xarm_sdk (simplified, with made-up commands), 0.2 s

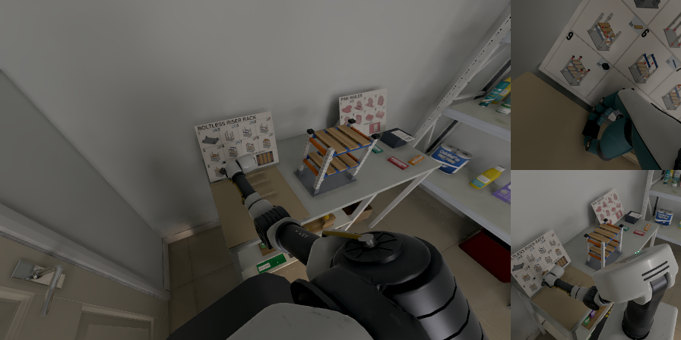R 630 -295 24, 0 0 -100, 99 -17 0, 26, tips 15 26 124, 24 67 125, 6 67 125, -10 40 66, -21 39 60. Base. Camera 61 -47 712, 59 -37 -71, -53 -85 0
arm.set_servo_cartesian([630.4, -294.7, 23.7, -179.8, -0.2, 80.4])
arm.set_gripper_position(229)
arm.move_thumb(15.4, 26.2, 124.4)
arm.move_index(23.9, 66.9, 125.2)
arm.move_middle(6.0, 67.1, 125.5)
arm.move_ring(-10.2, 40.3, 66.1)
arm.move_little(-21.2, 38.8, 59.7)
base.move(0.0, 0.0, 0.0)

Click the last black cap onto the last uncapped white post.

arm.set_servo_cartesian([630.4, -294.8, 23.2, -179.9, -0.2, 80.4])
arm.set_gripper_position(67)
arm.move_thumb(15.4, 30.2, 124.4)
arm.move_index(23.9, 61.9, 125.2)
arm.move_middle(6.0, 62.1, 125.5)
arm.move_ring(-10.2, 40.4, 66.1)
arm.move_little(-20.9, 38.7, 59.7)
base.move(0.0, 0.1, 0.0)
